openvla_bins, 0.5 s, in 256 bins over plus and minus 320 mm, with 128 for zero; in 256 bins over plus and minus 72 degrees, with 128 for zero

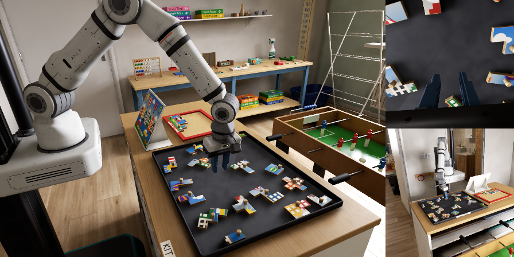R 90 129 801, -1 83 55, -92 20 -32, 28. Base. Camera 536, -5 -90 -42

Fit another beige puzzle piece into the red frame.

135 153 78 132 148 138 66 128 128 128
